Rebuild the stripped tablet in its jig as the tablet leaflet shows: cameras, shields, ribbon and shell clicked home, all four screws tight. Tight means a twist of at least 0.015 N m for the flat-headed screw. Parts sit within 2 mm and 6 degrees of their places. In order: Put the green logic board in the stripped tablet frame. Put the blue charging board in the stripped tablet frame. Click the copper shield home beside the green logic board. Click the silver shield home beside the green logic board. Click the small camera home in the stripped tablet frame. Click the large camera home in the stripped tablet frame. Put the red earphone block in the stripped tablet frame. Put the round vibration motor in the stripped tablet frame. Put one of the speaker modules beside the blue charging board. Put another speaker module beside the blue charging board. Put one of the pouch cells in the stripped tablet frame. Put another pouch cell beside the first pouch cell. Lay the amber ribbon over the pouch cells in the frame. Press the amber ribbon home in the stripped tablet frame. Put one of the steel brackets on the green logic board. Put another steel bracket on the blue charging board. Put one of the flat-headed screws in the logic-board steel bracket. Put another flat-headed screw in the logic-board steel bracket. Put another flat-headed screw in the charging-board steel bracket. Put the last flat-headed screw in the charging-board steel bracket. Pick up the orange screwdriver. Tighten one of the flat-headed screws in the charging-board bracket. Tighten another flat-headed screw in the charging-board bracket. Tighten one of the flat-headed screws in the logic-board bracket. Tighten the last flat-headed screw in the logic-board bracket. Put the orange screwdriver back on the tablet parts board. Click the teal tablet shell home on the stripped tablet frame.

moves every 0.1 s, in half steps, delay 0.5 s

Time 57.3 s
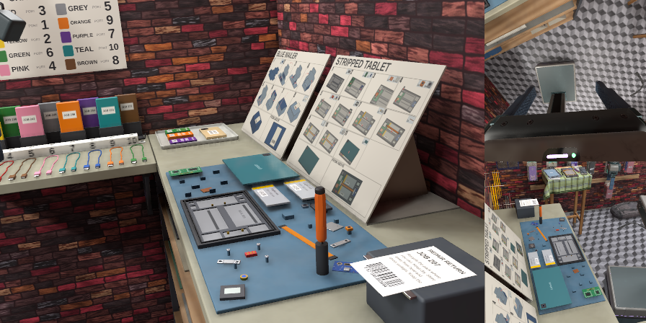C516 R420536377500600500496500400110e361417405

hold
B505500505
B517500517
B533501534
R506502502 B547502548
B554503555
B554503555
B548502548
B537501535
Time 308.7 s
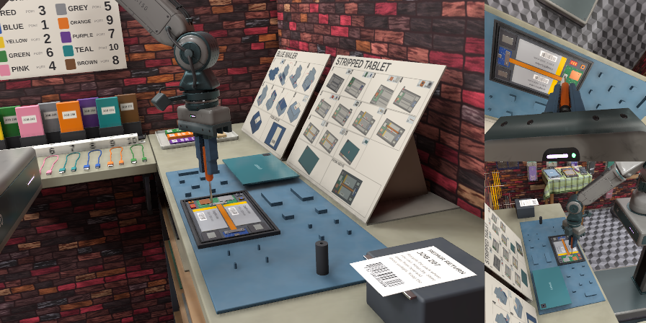C516 R479571478501600500449501586015e411455489

R500500500502380500500
R500500500502380500500
R500498500500380500500
R500498500500380500500
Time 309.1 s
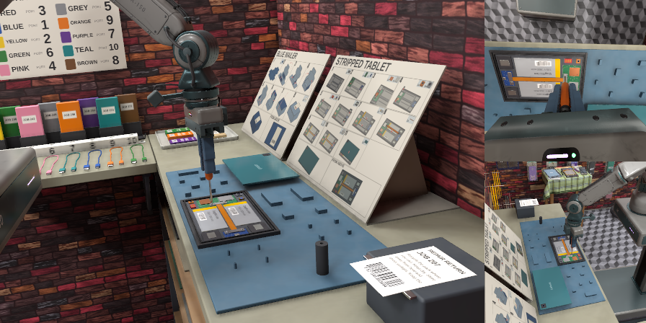C516 R478570479501600499456501590015e411454488

R500498500500380500500e524482462
R500500498500380500500
R500500500500378500500
R500500500502378500500
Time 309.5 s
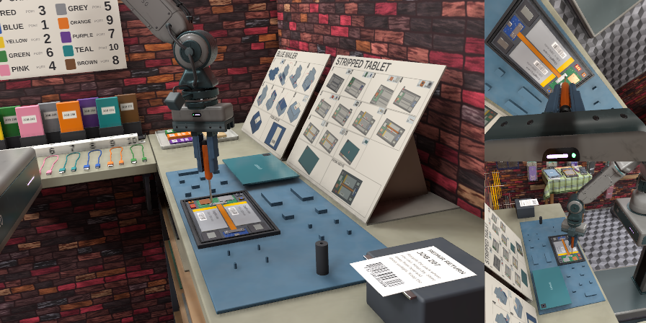C516 R479571478501600500401501514015e417447478

R500500500502380500500
R500498500500380500500
R500498500500380500500
R500500500500380500500
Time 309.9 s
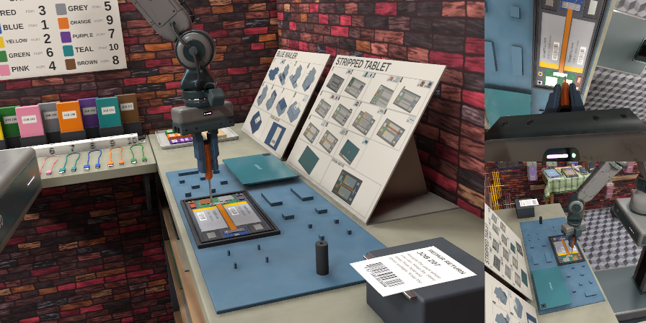C516 R478571478501600500426500433015e422443470

R500500498500380500500e519496470
R500500500500380500500
R500500500500380500500
R500500498500380500500
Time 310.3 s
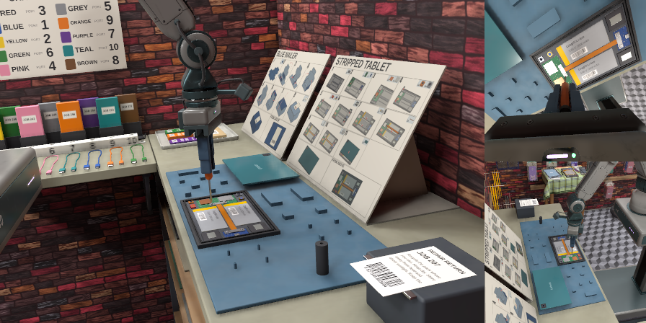C516 R478571478500600500506500400015e428441461

R500500498500380500500
R500500500500380500500
R500500500500380500500
R500500500502380500500
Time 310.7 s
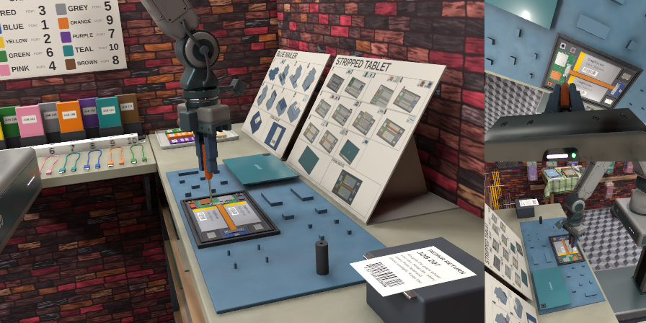C516 R478571478499600500581501441015e432440453

R500500500502380500500
R500500500500380498500
R500498500500380498500
R498498500500380500500e521510464
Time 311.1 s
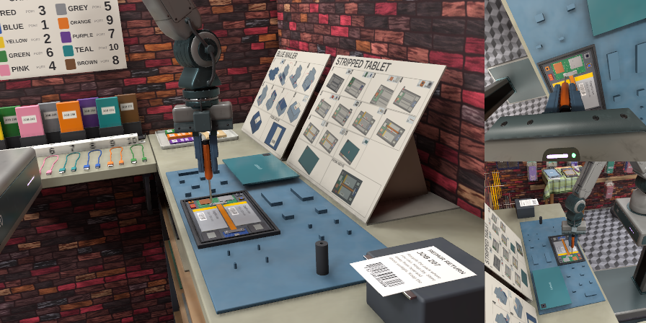C516 R478571478499600500597501525015e437441445

R500500500502388502500
R502500500502428500500
hold
R498498500500496500500
